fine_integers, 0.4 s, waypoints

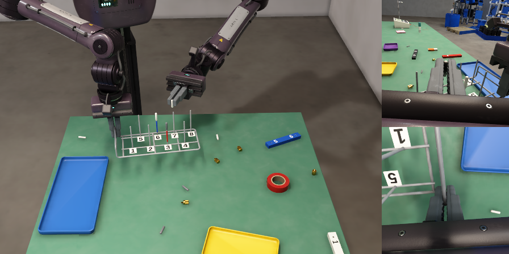R 562 -108 100, 0 0 -100, -17 -99 0, 4. L 595 62 198, 77 -63 0, -63 -77 0, 5. Base. Camera 1650 -211 944, -76 23 -61, 30 95 -1
56203,-10777,10039,-31273,2634,72,407,59529,6185,19813,18292,-6563,18257,507,0,0,0

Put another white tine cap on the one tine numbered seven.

56189,-10788,10069,-31238,2630,43,43,59562,6291,19222,18286,-6556,18303,27,-17,22,-1
